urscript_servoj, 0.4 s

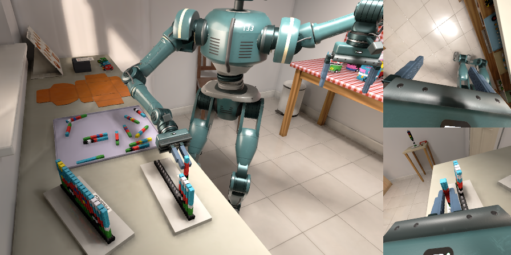R joints 44 34 -67 90 -145 15 19, 584 -27 115, 66 67 -34, 71 -70 0, 13. L joints -1 116 14 112 119 -91 26, 348 391 361, 0 0 -100, 0 -100 0, 110. Torso joints 388. Base. Camera 1187 164 628, -82 -24 -51, -31 95 4
servoj([0.7743, 0.5856, -1.1713, 1.5663, -2.5263, 0.2660, 0.3355]) # right
rq_move(224) # right
servoj([-0.0109, 2.0192, 0.2410, 1.9589, 2.0702, -1.5959, 0.4531]) # left
rq_move(0) # left
set_torso([0.388])
set_base([0.000, 0.000, 0.0000])

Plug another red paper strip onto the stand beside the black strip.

servoj([0.8213, 0.5815, -1.2166, 1.5194, -2.4789, 0.2341, 0.3224]) # right
rq_move(236) # right
servoj([-0.0129, 2.0203, 0.2421, 1.9573, 2.0707, -1.5954, 0.4521]) # left
set_base([0.000, 0.000, 0.0001])
